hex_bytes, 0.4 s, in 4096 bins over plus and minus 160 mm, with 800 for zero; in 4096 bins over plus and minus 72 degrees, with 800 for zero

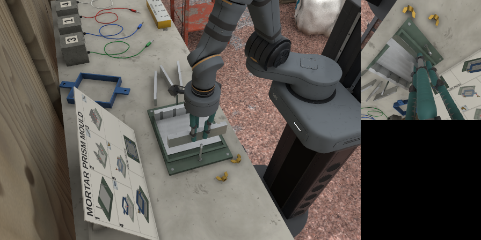R 68 780 598, 0 100 0, 31 0 -95, 28. Base. Camera 894, 1 77 64, 100 -1 0

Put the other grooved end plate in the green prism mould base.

8027F5A6C8087F87FBDD3800800800
